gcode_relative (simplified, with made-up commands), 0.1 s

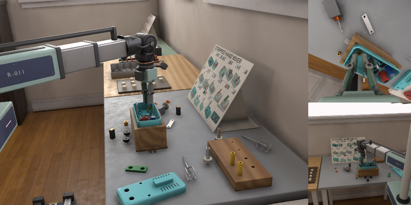R 613 354 130, 0 0 -100, 58 -82 0, 12. Base. Camera 493 -791 562, 12 93 -36, 99 -14 -5

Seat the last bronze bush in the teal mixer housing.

G91 G1 X-12.5 Y7.0 Z14.8 A0.1 B0.0 C-3.2 S12.0
